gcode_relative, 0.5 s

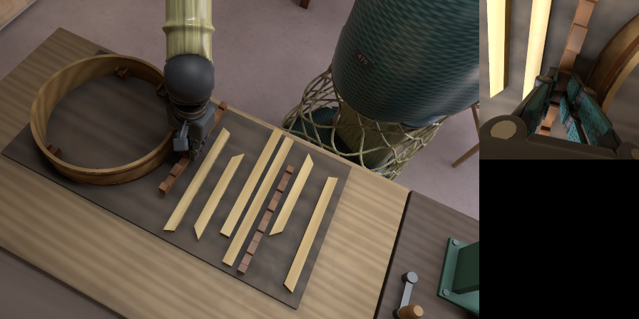R 669 -24 55, 0 1 -100, 47 -88 -1, 16. Camera 860 334 768, -33 -34 -88, -83 54 10

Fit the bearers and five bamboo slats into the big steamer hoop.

G91 G1 X43.3 Y-56.4 Z67.0 A-0.1 B-0.2 C0.7 S0.0
